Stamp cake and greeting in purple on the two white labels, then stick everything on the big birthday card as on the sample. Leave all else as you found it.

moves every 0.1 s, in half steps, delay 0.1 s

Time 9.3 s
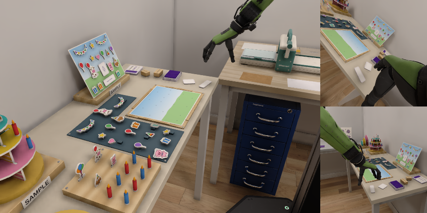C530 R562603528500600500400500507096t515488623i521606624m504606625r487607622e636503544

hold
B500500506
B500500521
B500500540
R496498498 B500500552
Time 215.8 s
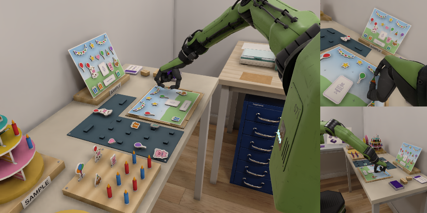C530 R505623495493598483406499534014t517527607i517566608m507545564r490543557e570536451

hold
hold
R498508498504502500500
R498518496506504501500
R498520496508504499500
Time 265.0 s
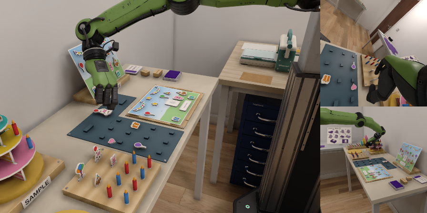C530 R460598415487598485555495417019t517523607i517570607m507543574r490540566e515525446

Rt500501499i500497499m500500498r500500498
Rt500500499i500499500m499500500r500501500
Rt500501500i500501501r500500501
Rm500500501r500500501
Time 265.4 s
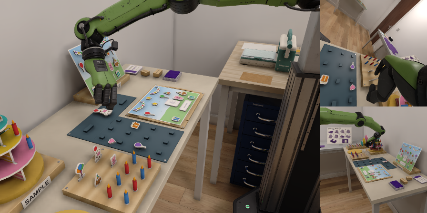C530 R460597415487598485555495417018t517523606i517568607m506543573r490541565e515524445

R500502500i500501500
R500514500e500516500
R500530500e500534500
R500544500e500544500
R498552500e500546502
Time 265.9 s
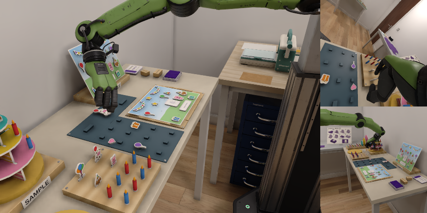C530 R460601415487598485555495417018t517524606i517570607m506543574r490540566e515528446

R500554500e502548504
R500550500e500548502
R500546500e500546500
R498544500e500546500
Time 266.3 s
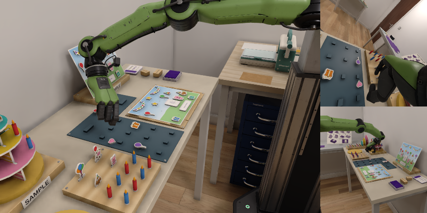C530 R460612415486598485555495416018t517524606i517570607m506543574r490540566e515538446

R498546500e500546500
R500542500e500546500
R500530500e500542498
R500514498e500524498
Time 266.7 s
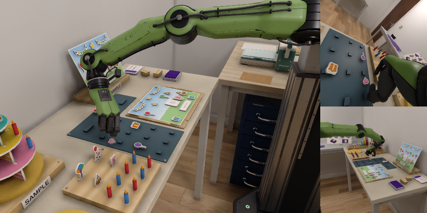C530 R460621415486598485555495417018t517524606i517570607m506543574r490540566e515548446

R500504498
hold
hold
hold
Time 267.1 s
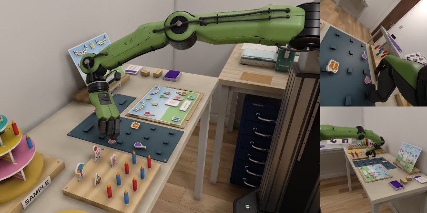C530 R459623414486598485555495417018t517524606i517570607m506543574r490540566e515550445

R506502503500500498500
R509506505500498496500
R510512503500500498500
R506518503
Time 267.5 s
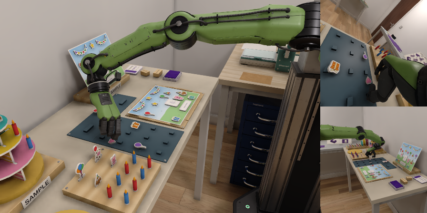C530 R460624415488598485555494417018t517524606i517570607m506543574r490540566e515551446

R502520500502502502500
R500520500502502504500
R500516500
R502510500
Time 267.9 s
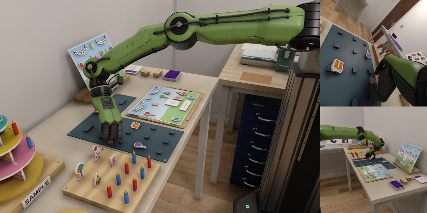C530 R461628415486598486554496416018t517524606i517570607m506543574r490540566e515551447

R500506500
R500504500500500500500
hold
hold
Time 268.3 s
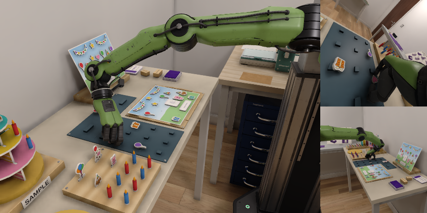C530 R461630415486598486554496416018t517524606i517570607m506543574r490540566e515553447

hold
hold
Rt501504500i500496500
Rt501505500
Ri501495500
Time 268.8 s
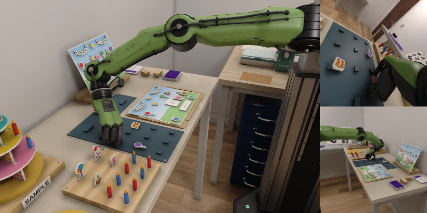C530 R461629415486598486554496416015t517526606i517568608m506543574r490540566e515553447

Ri500495500
Rt500502500i500495500
Rt500502500i501495500
Rt500503500i501495500
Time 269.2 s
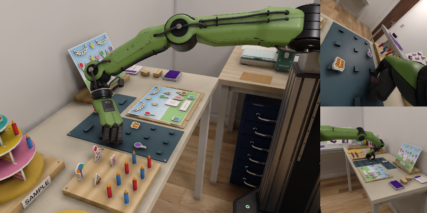C530 R461629415486598486554496416009t518529607i518562608m506543574r490540566e515553447

Rt500499499i500499499
Rt500502498i500497498m500500498r500500498
Rt500503498m500500497r500500497
Rt501504499i501496499m500500497r500500497
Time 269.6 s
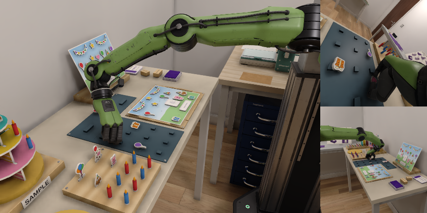C530 R461629415486598486554496416008t517529606i518561608m506543573r490540565e515553447

Rm500500497r500500497
Ri501495498m500500497r500500497
Rt500503498m500500497r500500497
hold
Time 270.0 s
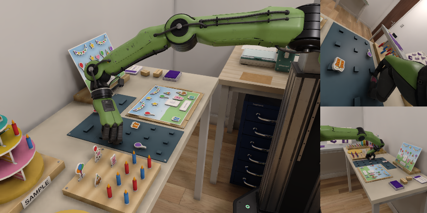C530 R461629415486598486554496416008t518530607i518562608m506544569r490540561e515553447

Rm500500497r500501498e502494502
R500494500e500486502
R500482500e500478502
R500468500m500501499r500501499e500468500
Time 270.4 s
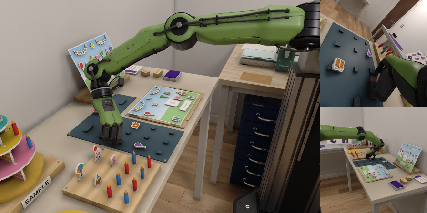C530 R461628415486598486554496416008t518530607i518562608m506544566r490541559e515552447

R502456498e500460498
R502448498e500454498
R502448500e500452498
R502450500e500454500
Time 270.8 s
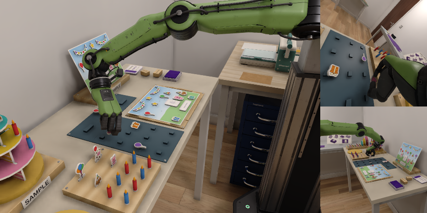C530 R461619415486598486554496416008t518530607i518562608m506544565r490542558e515544447

R502452500e500454500
R502454500e500454500
R502452500e500454500
R502454500e500454500
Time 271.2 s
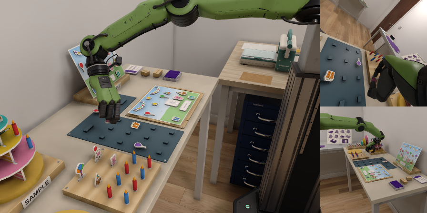C530 R461609415486598486554496416008t518530607i518562608m506544565r490542558e515533447

R502454500e500454500
R502452500e500454500
R502452500e500454500
R502454500e500454500
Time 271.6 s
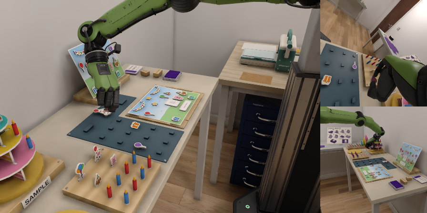C530 R461599415486598486554496416008t518530607i518562608m506544565r490542558e515524447

R502458500e500456500
R502466500e500458502
R500478500e500470502
R500490500e500486500
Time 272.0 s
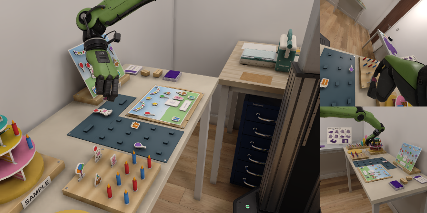C530 R461591415486598486554496416008t518530607i518562608m506544565r490542558e515514447

R500498500500500500500
hold
hold
hold
R509510523500500498500
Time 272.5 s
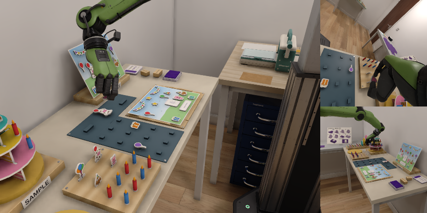C530 R461590415486598486554496416008t518530607i518562608m506544565r490542558e515513447

R519522548498500496500
R526536569498500496500
R533544580498500496500
R539548585498500496500
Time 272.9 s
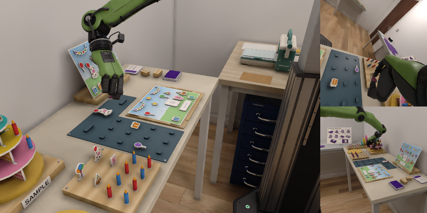C530 R464595424488598485554494416008t518530607i518562608m506544565r490542558e517516452

R543548585498502496500
R545546584500502496500
R547544586
R549542584500502498500
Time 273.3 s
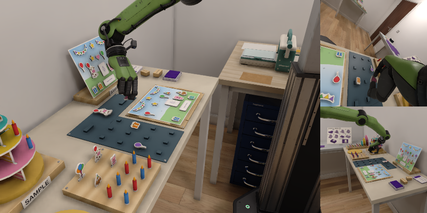C530 R473605442491598484553492416008t518530607i518562608m506544565r490542558e521522462

R551540584
R553538582500504500500
R555536583
R557534581502504500500
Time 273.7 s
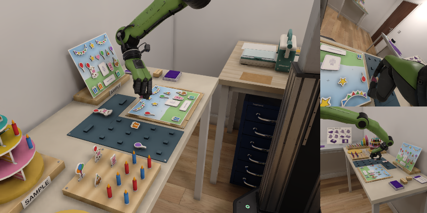C530 R484614460492598484552491415008t518530607i518562608m506544565r490542558e527527471

R556530575502504500500
R547524564502504502500
R535518546
R519508524
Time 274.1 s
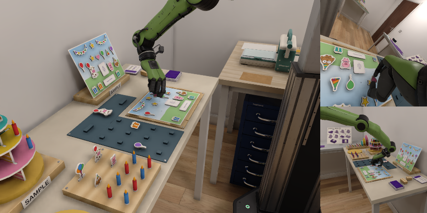C530 R495621476491598485550491414008t518530607i518562608m506544565r490542558e534530480

hold
hold
hold
hold
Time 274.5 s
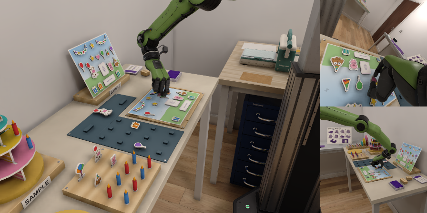C530 R498622479490598485549492413008t518530607i518562608m506544565r490542558e535530482

R502510500502506502500
R502520500502508504500
R504522500502508504500
R500520500502504504500
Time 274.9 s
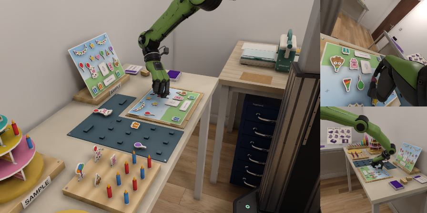C530 R498624479488598486547493412008t518530607i518562608m506544565r490542558e536530482

R500516500502502504500
R500512500t499502499i501494497
R500506500502502502500
R500504500
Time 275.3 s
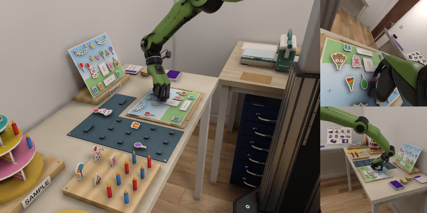C530 R498627479486598488545495411008t518530607i518562608m506544565r490542558e537532483

hold
R500502498
R500502498500500502500
hold
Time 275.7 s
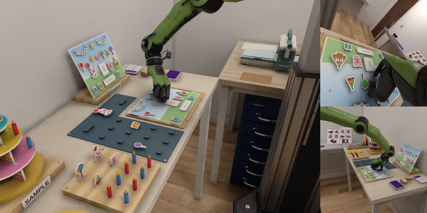C530 R498628479485598488544496410008t517530607i518562608m506544565r490542558e537532483

R502502500
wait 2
Ri501496498
R500500500t500501500i500499500
R500496500498498500500t500499500i500501500
R500490500498498498500t500497500i500502500
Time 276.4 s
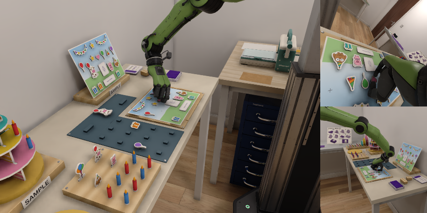C530 R498628479484598488544496410008t517530607i518562608m506544565r490542558e537532483

R496488502500498498500t500496500i500504500
R493490507504500500500t500498500i499504500m500499504r500499503
R486496515510502503500m500500506r500499505
R482500520513504506500m500500506r500498506
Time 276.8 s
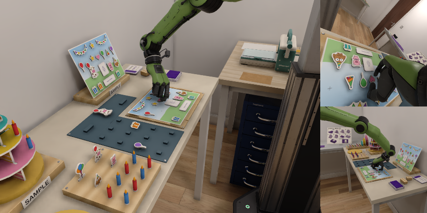C530 R497626480485598488545496411013t517527607i518565608m506544566r490542558e537532483

R486504515509504505500m500500505r500499505
R495508506506502505500
Rm500500502
R500504500r500500501
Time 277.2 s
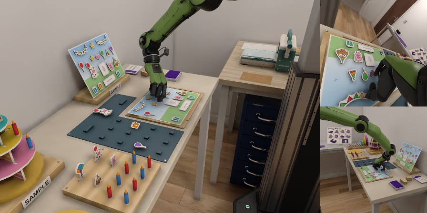C530 R494627483482598495543504410013t517527607i517567608m506544573r490540565e536530483

R500504500500502502500
hold
hold
R500504502i500500501
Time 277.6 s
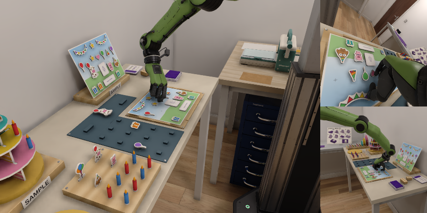C530 R494628483481598496543504410013t517527607i517566607m506544574r490540566e536531483

R500506500
hold
R500506502
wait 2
R500494500498498498500i500500502
R498484498496496496500
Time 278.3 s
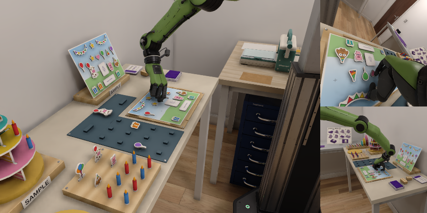C530 R494628482481598495543504410013t517527607i518566607m506544574r490540566e537531483

R496472496495496491500i500500501
R495466487495498489500i500500499
R482474460497500490500m500500501
R468484428499504492500
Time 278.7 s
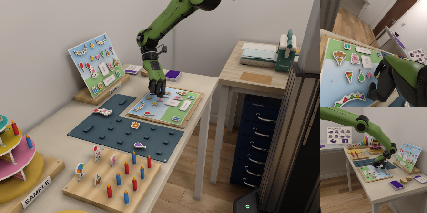C530 R494623481486599492545499411013t517527607i517566608m506544574r490540566e535530481

R461490403499506492500
R461494395501506492500
R466496392503508494500
R470498392502510496500
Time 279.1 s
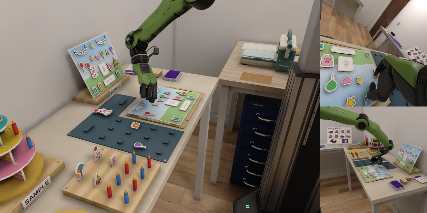C530 R486620463492599492541496409013t517527607i518566608m506544574r490540566e529527474

R476500391500510498500
R480500389500510500500
R484500388500512500500
R488500388500514502500
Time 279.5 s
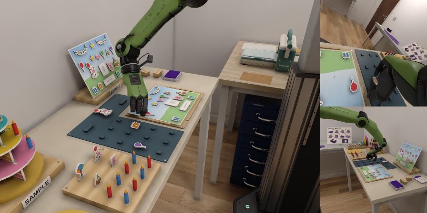C530 R481620440494600494535496406013t517527607i518566608m506544574r490540566e523524465

R494502391500516504500
R501504398499516506500
R506504414497514506500
R507504434497512506500
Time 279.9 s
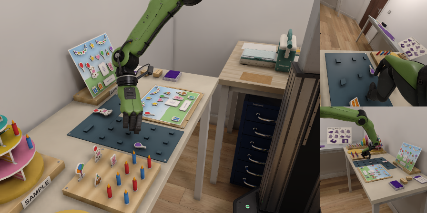C530 R479621417492600495525497403013t517527607i518566608m506544574r490540566e520521459

R506502464
hold
hold
hold
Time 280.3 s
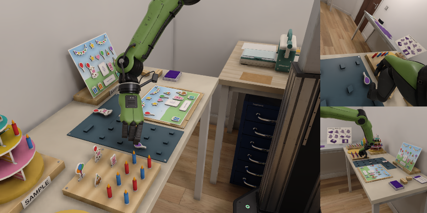C530 R480621408489599495519497402013t517527607i518566608m506544574r490540566e519520457

hold
R506502501t500496500i500504500
R512506501500502498500
R512514501500504502500
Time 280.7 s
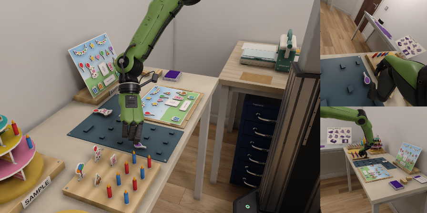C530 R480622408489599494520497402014t517526607i517567608m506544574r490540566e519521457

R510518501499506506500
R506520501499506510500
R502520500499506510500i499500500
R500516498499504508500
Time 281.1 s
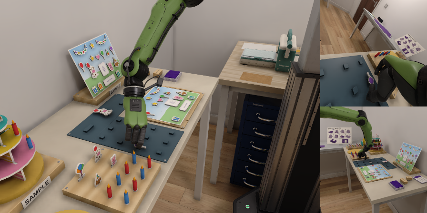C530 R482625409486599495516497401019t517523607i517570608m506544574r490540566e521523460

R500510500500502504500
R500506500500502504500
hold
hold
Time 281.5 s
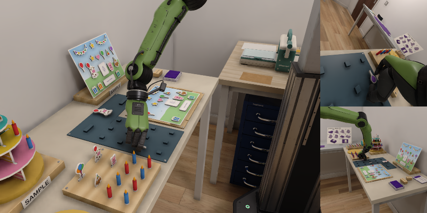C530 R482628408482598494514497401019t517523607i517570608m506544574r490540566e522525461

hold
Rt500505500i500495500
hold
Ri500495500
Rt500502500i500495500
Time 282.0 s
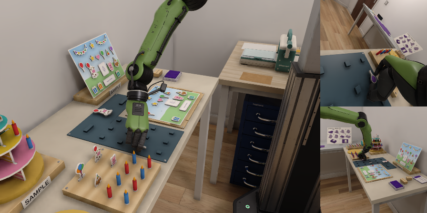C530 R482628408481598494514497401014t517527607i517567608m506544574r490540566e522525461

Ri501495500
Rt500502500i500495500
Rt500503500i500495500
Rt500500499i500499499
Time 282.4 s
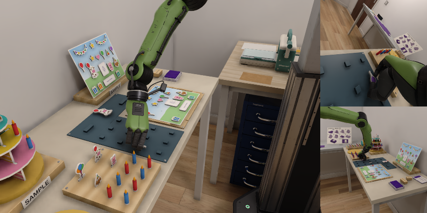C530 R482628408481598494514497401009t517529607i518561608m506544574r490540566e522525461

Rt501502498i501497498m500500498r500500498
Rt501503498i501496498m500500497r500500497
Rt501504498m500500497r500500497
Rm500500497r500500497
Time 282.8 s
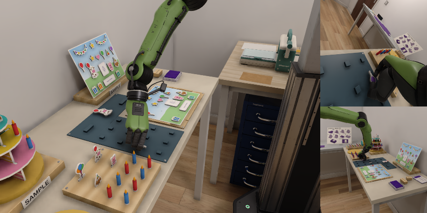C530 R482628408481598494514497401008t518529606i518561608m507544573r490540564e522525461

Rt500503498m500500497r500500497
Ri501495497m500500497r500500497
hold
R500496500500498498500m500500497r500501498
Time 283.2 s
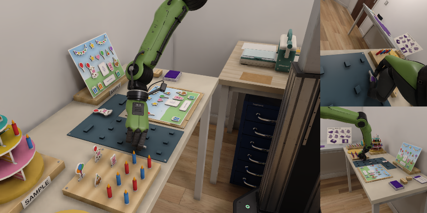C530 R482628408481598494514497401008t518530607i518562608m507544569r490540560e522525461

R500488500501496494500
R500482498501494492500
R500478500501494490500m500501498r500501499
R500476500501494488500
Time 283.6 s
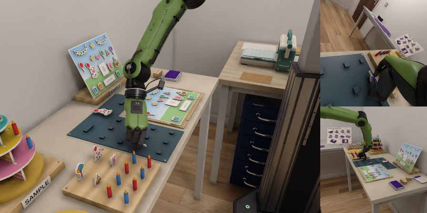C530 R482626408485599494516497401008t518530607i518562608m507544566r490541559e521523460

R500474500501492488500
R500480500501494490500
R502490500
R502496500
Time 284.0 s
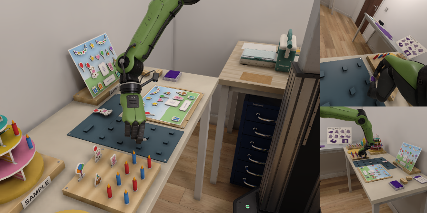C530 R482621408493600495521496402008t518530607i518562608m507545565r490542558e519520457

hold
hold
B500500495
B500500481
